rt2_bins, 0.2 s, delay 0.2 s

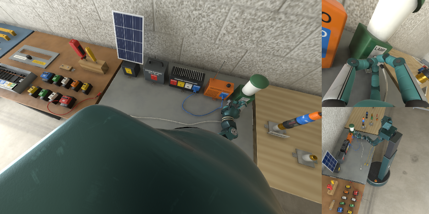R 677 -108 51, 98 -17 -5, -16 -98 6, 0, tips 0 -1 145, 10 6 150, -10 6 150. Base. Head 41 64. Camera 71 40 720, 33 29 -90, 66 -75 0

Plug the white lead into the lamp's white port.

0 129 128 128 128 128 128 179 128 128 128 128 128 128 128 128 128 128 128 128 128 128
